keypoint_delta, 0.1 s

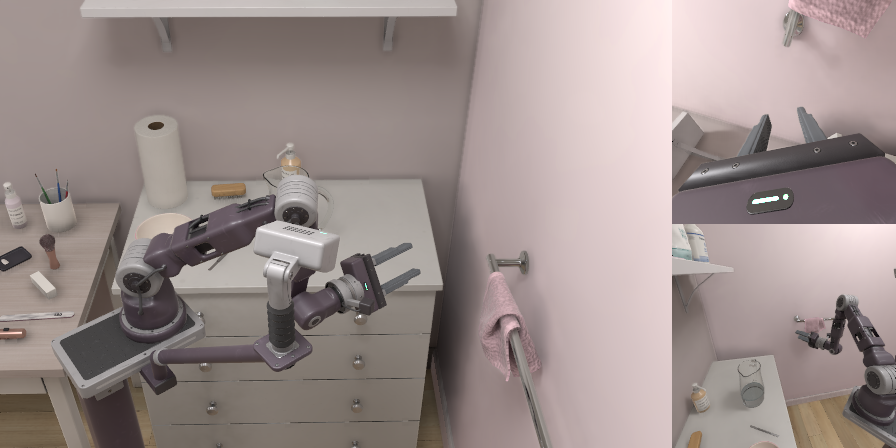R 157 992 1143, 80 0 60, 32 85 -43, 46. Camera 1211, 0 62 79, 100 -1 0

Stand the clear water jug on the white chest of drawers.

R490503523470505528486496525
